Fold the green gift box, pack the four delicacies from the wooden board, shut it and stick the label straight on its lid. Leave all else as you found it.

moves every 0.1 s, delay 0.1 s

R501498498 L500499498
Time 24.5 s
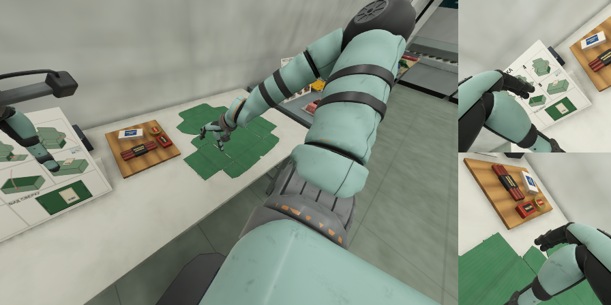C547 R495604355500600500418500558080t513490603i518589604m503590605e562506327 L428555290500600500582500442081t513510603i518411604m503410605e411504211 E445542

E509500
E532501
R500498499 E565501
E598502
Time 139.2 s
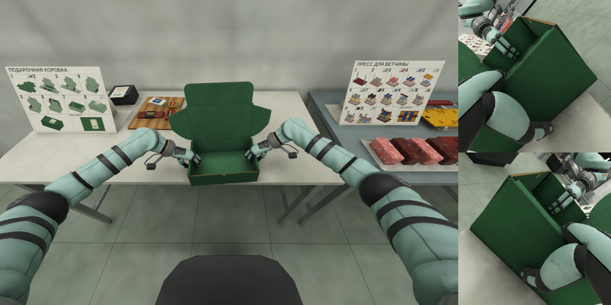C552 R525631342485599499402485491005t513532602i517549604m504551603e592586287 L462632336515599501402515490019t513477604i517445605m504445605e394587275 E500543

R498512500
R498514500
R498515500
Rt500508498
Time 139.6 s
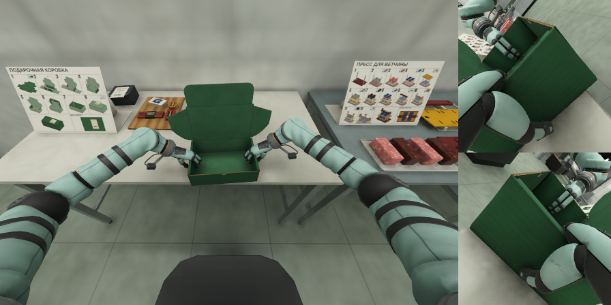C551 R525632342485599499402485491006t513532602i517549604m504551604e591587287 L462632336515599501402515490019t513477604i517445605m504445605e394587276 E500543

Ri500496499
hold
hold
R498506501502501494500t500506498i500498499 L500505504502502506500
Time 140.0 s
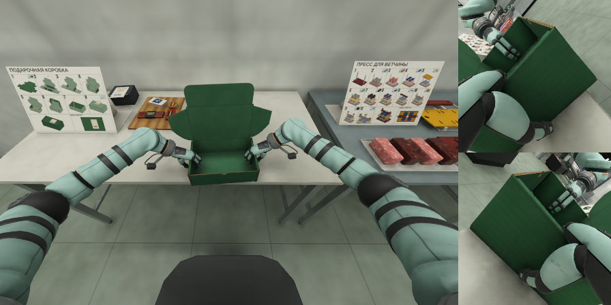C551 R525632342485599499402485491006t513531603i518549604m504551604e591587287 L462632336515599501402515490019t513477604i517445605m504445605e394587276 E500543

R498499503505502490500t499496501i500504501m500500501 L502500508504502511500t500494499i500503499m500502499
R497499509510502491500t500501500i500499500m500501501 L503500512509501511500t500498500i500501500m499503500
R497500513513501493500t500512496i499493498m500498499 L501501514512500509500t500496500i500503500m499505500
R499497507510500496500t502522491i499486495m500494497 L500498507509500506500t500497501
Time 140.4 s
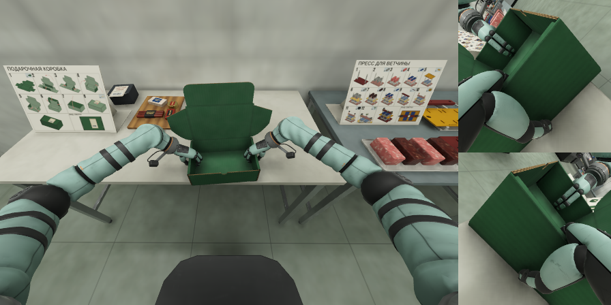C552 R525632342493600505401494492009t513529603i518551604m504551604e593584286 L462632337505600505400506492016t513474604i517446605m504446605e395585277 E500543

Rt502522490i499486494m500493497 L500498500i500503500m500505500
Ri499485493 Lt500496500i500504500
R500499499t502521490 Lt500500499
Lt500494498i500501500m500502499
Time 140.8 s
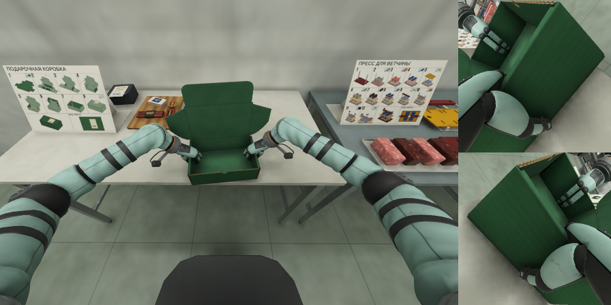C552 R525631345498599516400500492004t513533603i516549604m503550604e593584286 L462632340498599516400499493009t513472605i517449605m503451606e395584277 E500543

Ri502485494 Lt501484494i500506497m501505497
Lt503475490i500512495m501508496
R500498498 L500498499t503474488i499513494m501509496
R499493498 L500493499
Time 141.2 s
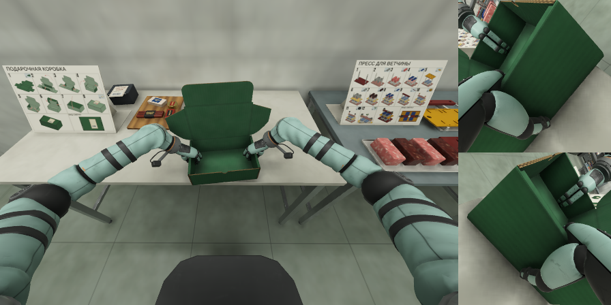C552 R525632345498599515400500492004t513532603i518548604m503550604e593584285 L462632340498599515400499493005t513469604i518452604m504452605e395584277 E500543

R496489497500501500500 L497488499
R487491490500504500500 L487490499500504499500t503476489
R479495485500507500500 L479495500500507499500t503477489i501511495
R484498489500505500500 L485498500t503478490m500508496
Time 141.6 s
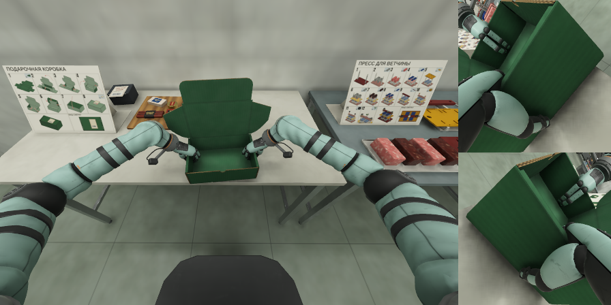C552 R523629344499599516400500494004t514532603i519548604m503550604e594583286 L461629340498599515400499494004t513469604i516452604m504452605e393582276 E500543

L495498499t502479491i500509496
Lt502480492m500507497
Lt502481492i500508497
R500498498 L501498499t502482493
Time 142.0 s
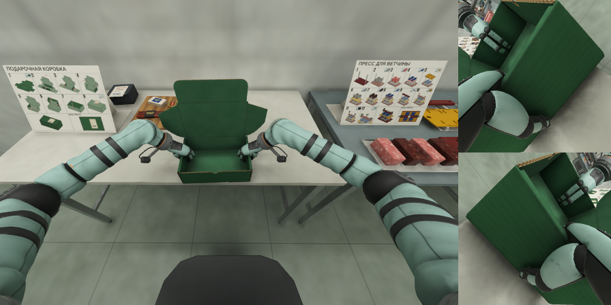C552 R518628341500599516400500500004t514532603i519548604m503550604e594583286 L456629340500599516400500499004t513469604i517452604m504452605e392582276 E500543

R500492498e498493500 L500492499i500507498m499506497e503495501
R500483499501500500500e496483499 L500483499501501500500t502483493e505486499
R500476499e494477497 L500476499i499507497m500506497e507480498
R500475498e493477496 L501474498500500500500t502484494i500506497e508479498
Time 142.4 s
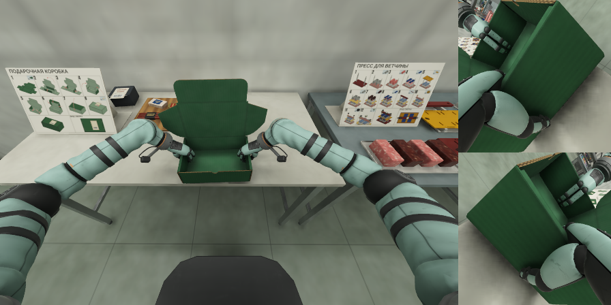C551 R518628342500599516400500500004t514532603i519548604m503550604e594583286 L456628342499599516400500500004t513469604i518452605m503452605e393581276 E500543

R500477498e493479496 L501477498t501485494e508481498
R500483499e492482496 L501483499t502484494e509484498
R500492500499500500500e492490497 Lt502482493i499508497e508491499
R500499499 Lt502480491i499509496m500507496
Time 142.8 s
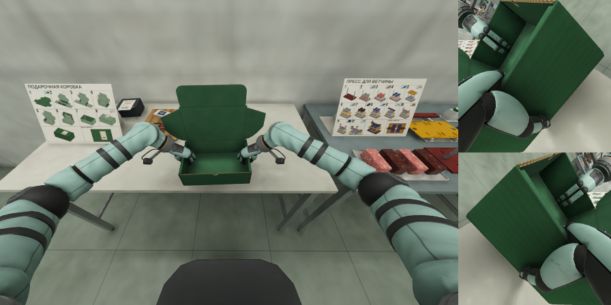C549 R518629348500599516400500500004t514532603i519548604m503550604e591584290 L455629347499599516400499500005t513469604i518452604m504452605e395584281 E500543

R500501499
hold
Lt503478490i499510496m501508496
Lt503476489i499511495m501509496
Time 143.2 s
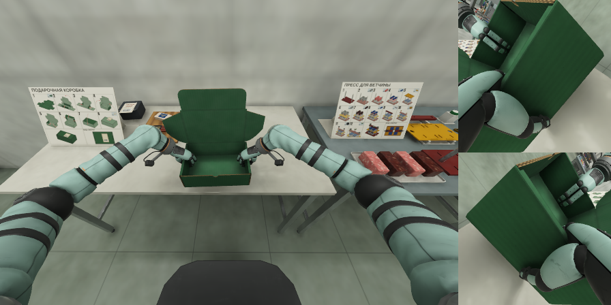C549 R518631348500599515400500500004t514532603i519548604m503549604e590585290 L455631348499599516400499500004t513469604i518452604m503452605e396585281 E500543

Li499512495 B502502498
B508509494
B516517488
L497501502499500499500 B524525482
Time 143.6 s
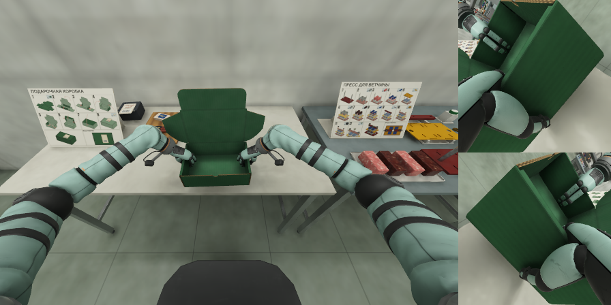C548 R518631348500599516400500500004t514532603i519548604m503550604e589585291 L455631348499599516400499500004t513469604i517452604m504452605e395585283 E500543

Lt503478490i500510496 B531532477
B536538473
Lt502479491i500509496m500508496 B540542469
B544545467
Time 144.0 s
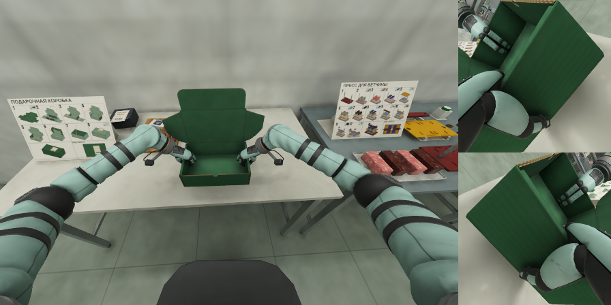C549 R518631349500599516400500500004t514532603i519548604m503549604e590585291 L455631348499599515400500500004t513469604i517452604m504453605e396585282 E500543

Lt502480491 B546546466
Lt502480492i500508497 B545546466
B543544467
B540541469
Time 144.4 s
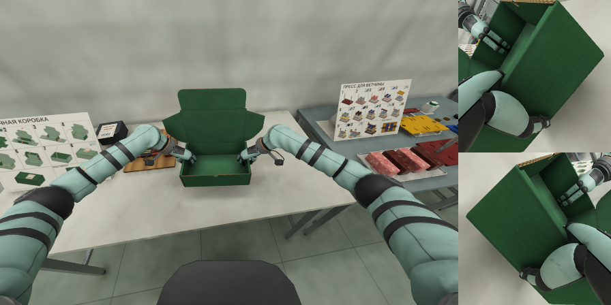C549 R518631348500599516400500500004t514532603i519548604m503550604e591585290 L456631348500599515400500500004t513469604i517452604m504453605e396585281 E500543

B536537473
B530531478
Rt503522489i498485493 Lt502482492i500507497m500507496 B523524483
Lt502482493 B515517488
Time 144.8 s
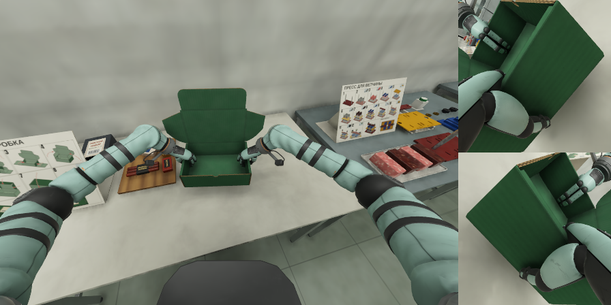C549 R519631348500599515400500500004t514532603i519548604m503550604e591585290 L456631347500599515400500500004t513469604i518452604m504453605e396584282 E500543

L503496497 B507508494
Lt502481492i499508497
Lt502480491i499509497m500508496
Ri495484492m500495498
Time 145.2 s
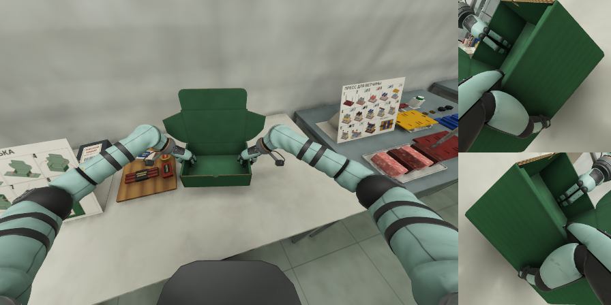C549 R519631347500599516400500500004t515532603i522547604m503549604e592585289 L456631347500599515400500500004t513469604i518452604m504452605e397584280 E500543

hold
Ri497485493
Ri503487494m501495498 Lt503481492
hold
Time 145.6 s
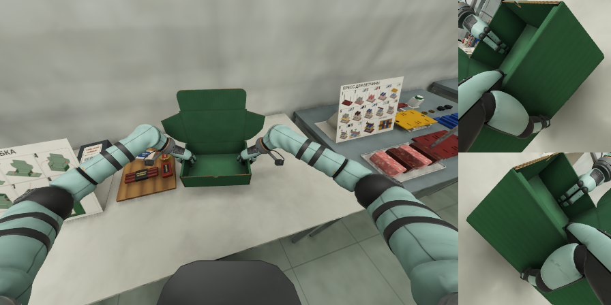C549 R518631348500599516400500500004t512532603i514548604m503549604e590585290 L455631348500599515400500500004t513469604i518452604m503452605e396585281 E500543

hold
Lt502482493i500508497m501507497
Li500507497
R500510499 L500510500t502483493
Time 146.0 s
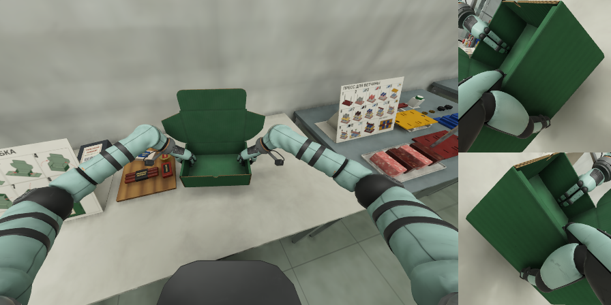C549 R518631348500599516400500500004t513532603i517548604m504549604e590585290 L455631348500599515400500500004t513469604i518452604m503452605e396585281 E500543

R500526499 L501525500
R500532498i500485494 L501530500
R500529498500501500500 L501528499501501500500t502481492
R500521498 L501521498
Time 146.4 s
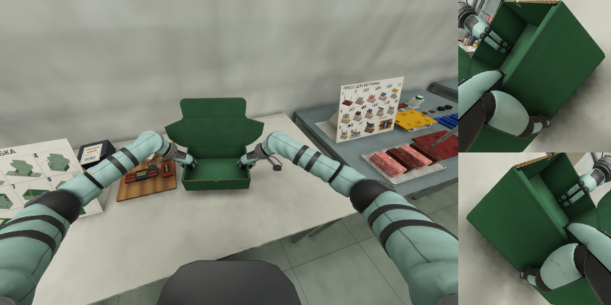C549 R518640348500599515400500500004t513532603i517548604m504549604e588590288 L456640348500599515400500500004t513469604i518452604m504452605e399589280 E500543

R500514498t503520491i500487494m500496498 L501514498t502483493
R500507499t501509497i500494498m500498500 L501507499t501492498i499503499m500503499
Rt500499500i500501500m500501500 L501501499t500501500i500499500m500499500
Lm500499500
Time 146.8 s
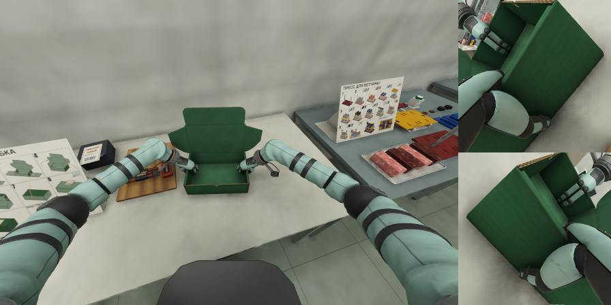C549 R518648348500599515400500500004t513532603i517548604m504550604e586593287 L456648348500599516400500501005t514469604i518452604m504452605e401592279 E500543

Rt500499500i500502500m500502500 Lt500501500i500498500m500498500
Rt500499500i500502500m500502500 Lt500501500i500498500m500498500
Rt500497500i500504500m500504500 Lt500503500i500496500m500496500
Rm500502500 Lt499506500i500494501m500495500
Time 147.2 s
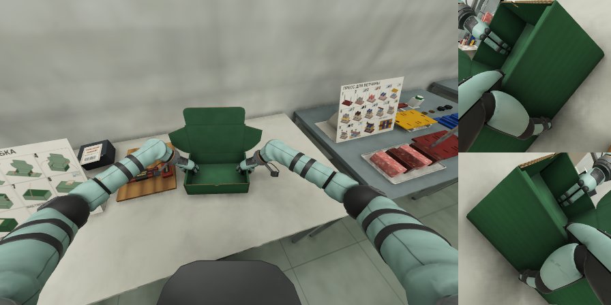C549 R518648348500599515400500500009t513529604i517551605m504552604e586593287 L456648348500599516400500501010t514472605i518450604m504450605e401593280 E500543

Rt500497500i500501500 Lt499505500i500496501
Rt500497500i500501500m500501500 Lt500503500m500497500
Rt500497501i500502501m500502501 Lt500500499m500499500
R500493499t500491501i501508501m500507501 L500493499t500505500i500495500m500494500
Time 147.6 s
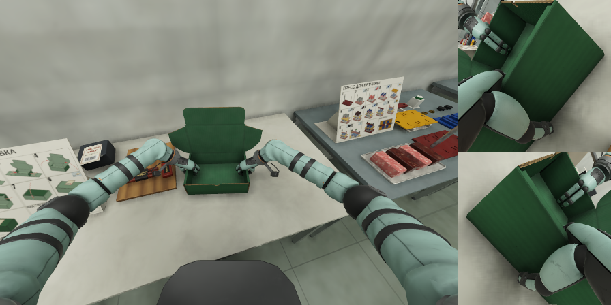C549 R518648348500599515400500500015t513526604i517553605m504554604e586593287 L456648348500599516400500501020t513477605i518445605m503445605e401593279 E500543

R500486499t500496501i501504501m500503501 L500486499t500502500i500497500m500497500
R500471496t500493500i501506500m500506500 L500471496t500505500i500495500m500495500
R501456491t500499500i500501500m499502500 L500456491t500501500i500498500m500498500
R501449488495500500500t500495500i500504500m499505500 L500451488494500500500t500506500i500495500m500495500
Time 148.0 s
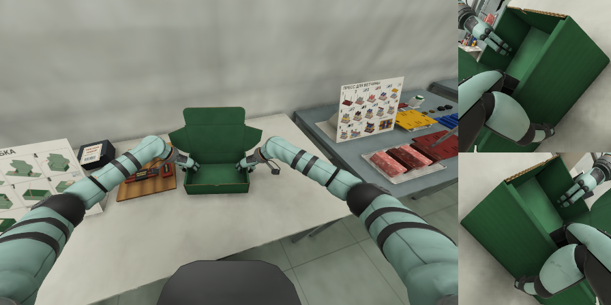C549 R518641347500599515400500501027t513520605i518559606m504559605e588590288 L456641347500599516400500500027t513480604i518441605m503441605e399590279 E500543

R502448488487501501500t500499500i500501500m500501500 L500452487485499500500t500501500i500499500m500498500
R514460488488508505500t500494500i500505500m500505500 L482467487486487499500t500506500i500495500m500495500
R531478488496518511500t500499500i500502500m500502500 L458486486494471498500t500501500i500498500m500498500
R541489486502524515500t500495500i500505500m500505500 L444495485500461498500t500506500i500495500m500495500
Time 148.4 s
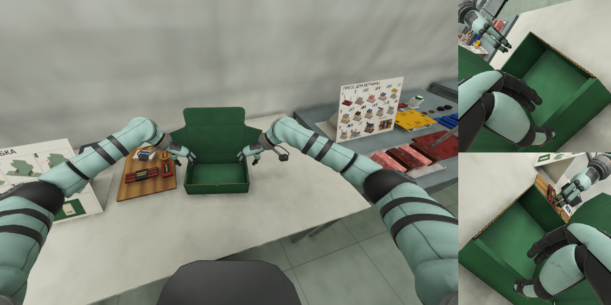C549 R521622342498600504400497506034t513516605i518563606m503563605e596580290 L452623342499600502400500492034t513484604i518437605m503437605e391579280 E500543

R544493484504526515500t500499500i500501500m500501500 L440496486502458498500t500501500i500499500m500498500
R544495484504526515500t500494500i500505500m500504500 L441497497501459498500t500506500i500495500m500495500
R543497487504526515500t500490500i500509500m500509500 L445499514501461498500t500510500i499490500m500491500
R531499493503518511500t500485500i500514500m500514500 L451500531501465499500t500514500i499486500m500487500
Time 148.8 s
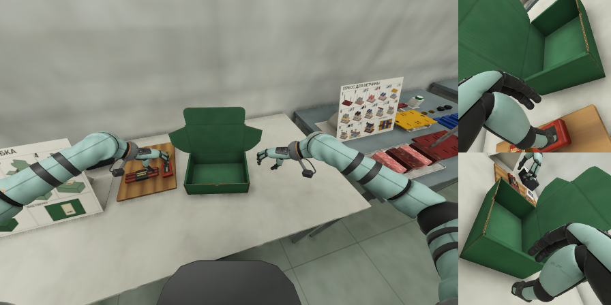C548 R538618337479597513412475541041t512513605i518566606m503567605e616583269 L427622339502600503423503436042t512488605i518433605m503432605e374572260 E500543

R514500498 L457501543501470500500i500490500
R504500500500502501500 L461501549501473500500
R500499500500501500500 L463500549501474500500
L465503545502475500500
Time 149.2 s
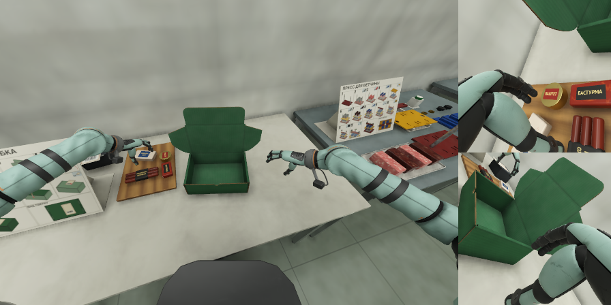C549 R546618335472594519423466554069t512498605i518580606m503580606e622584258 L407623355502600505461505408068t512501605i518420606m503420605e375572263 E500543

L469508541502477500500
L479519529501484501500
L492530513501492501500
L499525504
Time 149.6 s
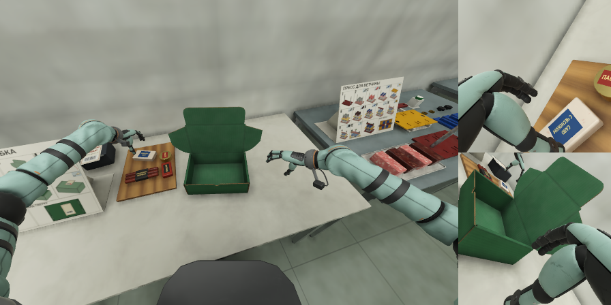C549 R546618335472594520423466554070t512497605i518580606m503581605e622583258 L394627372501600506492506400070t512502605i518420606m503420605e384576274 E500543

L501510500500500501500
hold
hold
hold
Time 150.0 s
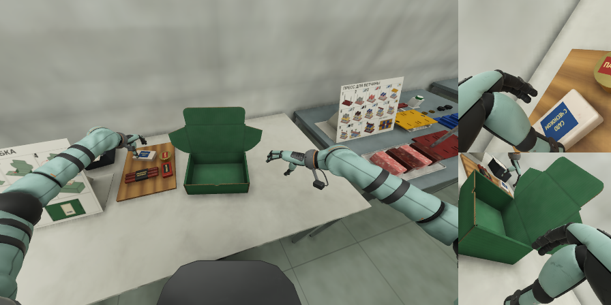C549 R546618335472594520423466554070t512497605i518580606m503581605e622583258 L393634373501600507494507400070t512502605i518420606m503420605e387579275 E500543

hold
R500499498
R501498497 L502497498
hold
hold
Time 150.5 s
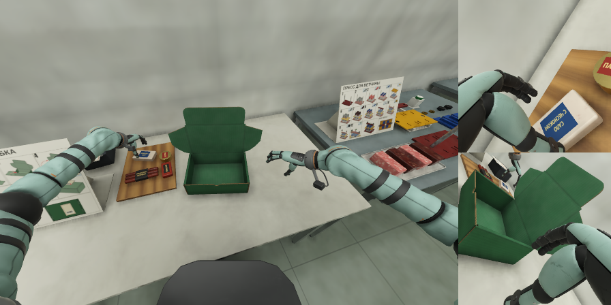C549 R546618335472594520423466554070t512497605i518580606m503581605e622583258 L394634373500600507494507400070t512502605i518420606m503420605e386579275 E500543

L500498499
hold
hold
L500504499
L500512498
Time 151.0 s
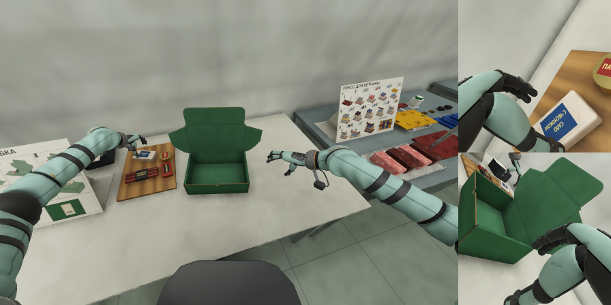C549 R546618335472594520423466554070t512497605i518580606m503581605e622583258 L394634373500600506494507400070t512502605i518420606m503420605e386579275 E500543

L500516498
L500516498t500498500i500501500m500502500
L500513498t500493500i500506500m500507500
L501510499t500488500i500511500m500512500
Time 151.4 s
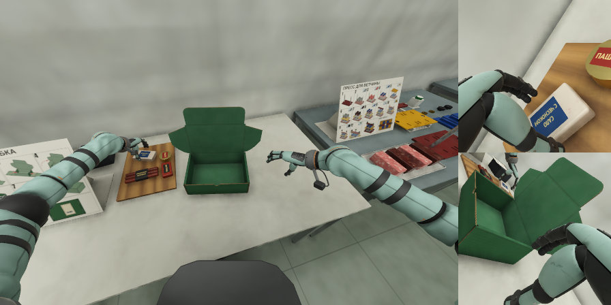C549 R546618335472594520423466554070t512497605i518580606m503581605e622583258 L394639373501600507494507400069t512502605i518420606m503420605e388582275 E500543

L501507499i500511500m500510500
L500505499t500497500i500501500m500500499
Lt501495500i499500500m500499500
Lt501491500i500503500m500501500
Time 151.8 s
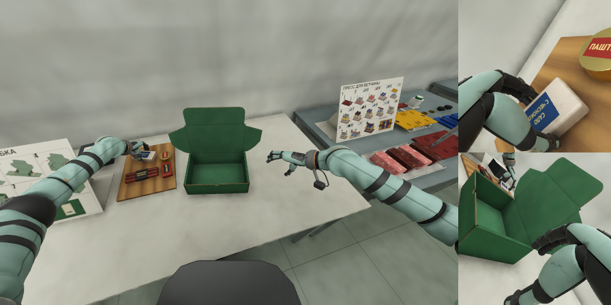C549 R546617335472594520423466554070t512497605i518580606m503581605e622583258 L394644373500600507494507400053t512493605i518428606m503428605e390584276 E500543

L500499499i500504500
Lt500490499i500508499m500506499
L500498499t500490499
L500490499
L500479499t500489499i500507500
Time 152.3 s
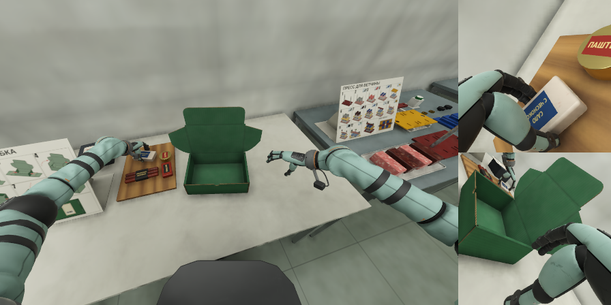C549 R546618335472594520423466554070t512497605i518580606m503581605e622583258 L394645373500600506494506400051t513492604i518429605m503428605e390584276 E500543

L501462499i500506500m500504500
L502446497
L513451485
L527467470500499500500
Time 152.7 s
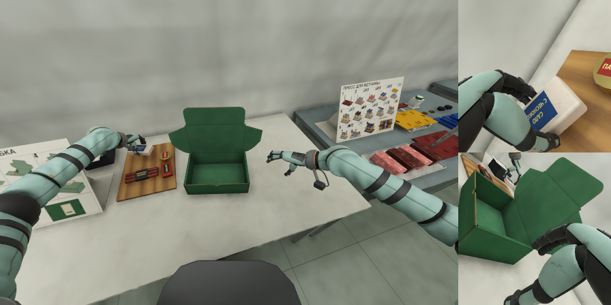C549 R546617335472594520423466554070t512497605i518580606m503581605e623583257 L394630373500600507494507400051t512492604i518429605m503428605e385578274 E500543

L536481461
L541490457500499499500
L543495456
L545496458499499499500
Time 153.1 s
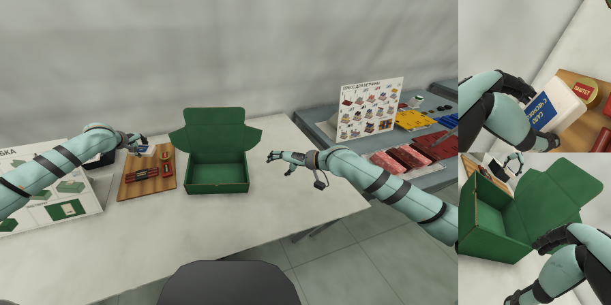C549 R546617335472594520423466554070t512497605i518580606m503581605e622583258 L408621358500600508496508400051t512492604i518429605m503428605e376573264 E500543

L550497466
L555497476499499500500
L559498488
L560498497499499499500
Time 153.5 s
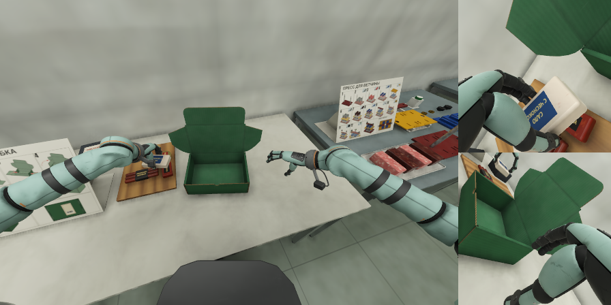C548 R546617335472594520423466554070t512497605i518580606m503581605e622583258 L430620344499600507498507400051t512492604i518429605m503428605e377576263 E500543

L561498501e536519535
L561498501500499500500e541517535
L560498501500498500500e545516533
L559498501e548514529
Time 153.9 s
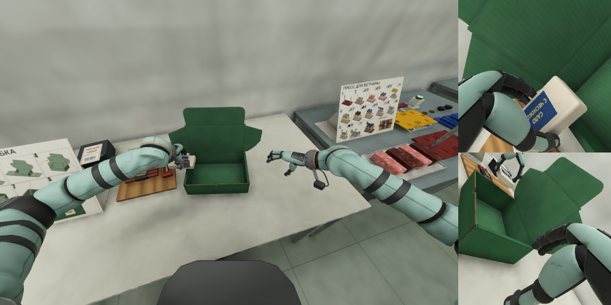C549 R546618335472594520423466554070t512497605i518580606m503581605e622583258 L453620343500600506499506400051t512492604i518429605m503428605e392585277 E500543

L560498501500499499500e551511526
L560498502501499499500e553508523
L557502501501499500500e552506518
L552507501500499500500e550504513
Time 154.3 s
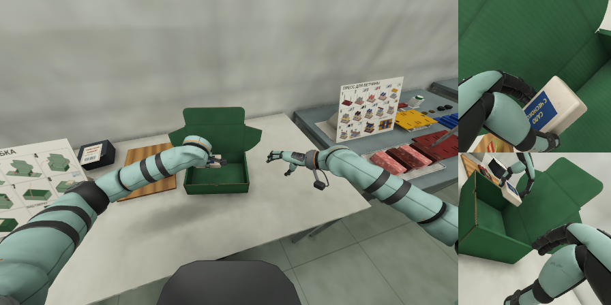C549 R546618335472594520423466554070t512497605i518580606m503581605e622583258 L482620345500600506502506400051t512492604i518429605m503428605e415590289 E500543

L536521500500499499500e534507504
L515538499e514511495
L501546499e504513492
L497547499t501491499i500506500e502513491
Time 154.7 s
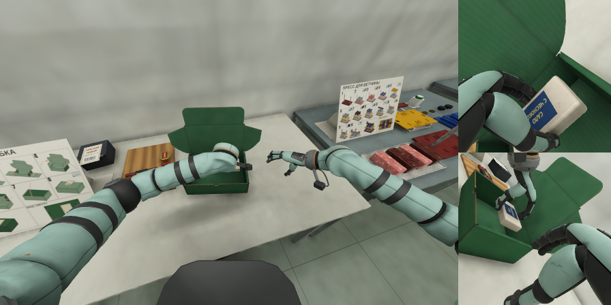C549 R546618335472594520423466554070t512497605i518580606m503581605e621583258 L498630345499600506503506400051t512492604i518429605m503428605e429594291 E500543

L497536499501500500500t500496500i500502500m500502500e502510494
L497519499t500501500i500499500m500499500e501505496
L498509499t500501500e500502498
L498505499t500501500i500498500m500498500
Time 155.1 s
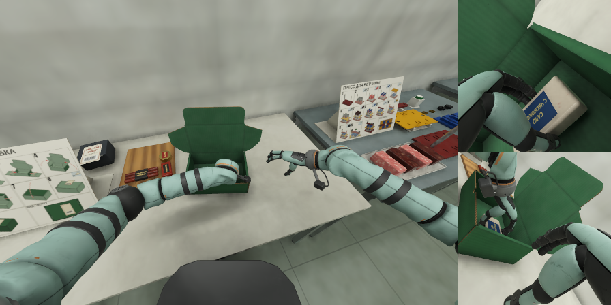C549 R546617335472594520423466554070t512497605i518580606m503581605e622583258 L499645345499600507503507400053t512493604i518428605m503428605e431598289 E500543

L498503499t500502500i500497500m500497500
Lt500505500i500495500m500495500
Lt500506500i500495500m500495500
Lm500497500
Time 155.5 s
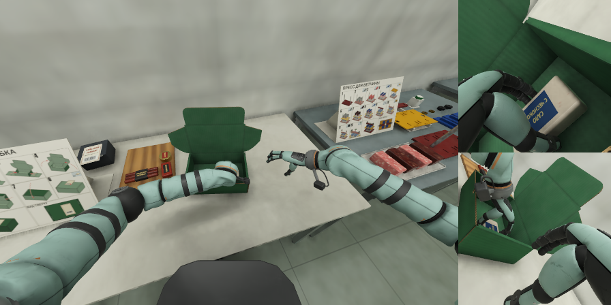C549 R546618335472594520423466554070t512497605i518580606m503581605e622583258 L498647345499600507503507400059t512496604i518425605m503424605e431598288 E500543

hold
hold
L498498499
hold
L498498499
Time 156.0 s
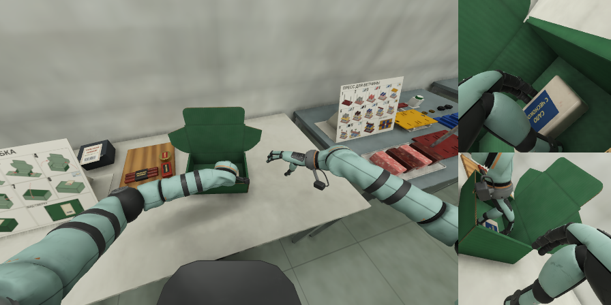C549 R546618335472594520423466554070t512497605i518580606m503581605e622583258 L498647345499600507503507400066t512500604i518421605m503422605e430598288 E500543

hold
hold
L499474499
L499450499
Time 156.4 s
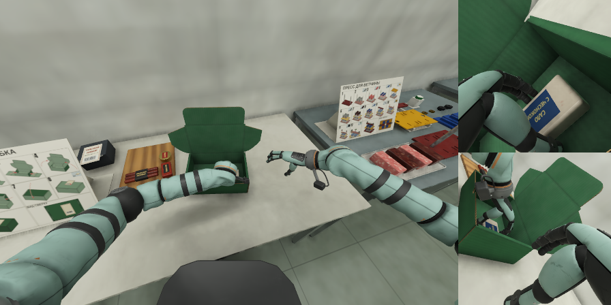C549 R546618335472594520423466554070t512497605i518580606m503581605e622583258 L498646345499600507503507400066t512500604i518421605m503422605e430598288 E500543

L495442499500502500500e492483511
L488447498500505500500t500499500i500501500e484481510
L470465498500513500500m500501500e461483501
L451485497499520500500t500498500i500502500m500502500e439483489
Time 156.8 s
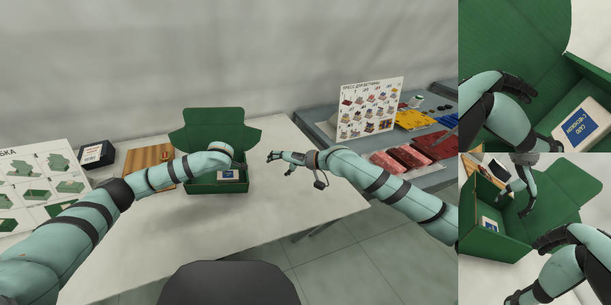C549 R546618335472594520423466554070t512497605i518580606m503581605e622583258 L494623345500600507497507400065t512500604i518422605m503422605e425592292 E500543

L441495496499524500500t501495501i500503501
L439498496500525500500t500498500i500502500m500502500
L440499496500526500500t500497500i500502500m500501500
L441499496499526500500t500494500i500504500m500502500
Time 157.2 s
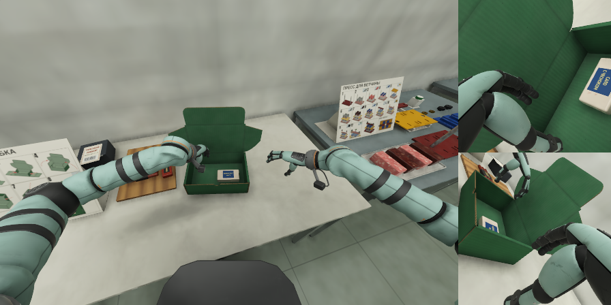C549 R546617335472594520423466554070t512497605i518580606m503581605e622583258 L470622344502600507462507408060t513496605i518425606m503424605e399584284 E500543

L441500497499525500500t500501500i500499500m500501500
L441499498499525499500t500496500i500503500m500503500
L440499499500526499500t500501500i500501500
L442500502500526500500t500497500m500501500
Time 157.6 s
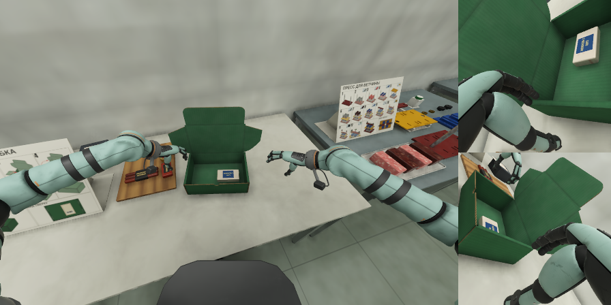C549 R546617335472594520423466554070t512497605i518580606m503581605e622583258 L445622343504600504430506429055t513493605i518427606m503426605e380571271 E500543

L455506513500528500500t500501500m500501500
L471513521500529500500
L488523516500519500500
L498529505500507500500
